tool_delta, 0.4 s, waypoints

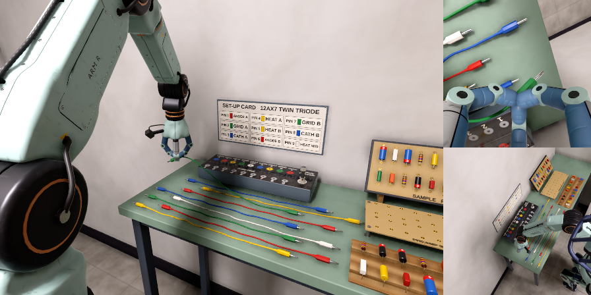R -161 326 805, -6 99 13, -12 -14 98, 0, tips 0 -7 133, 6 4 130, -7 7 134. Base. Camera 428, -1 34 94, 100 3 0

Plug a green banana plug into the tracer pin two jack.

R476505473517459478499t500511492i491494493m514489487 B500500500
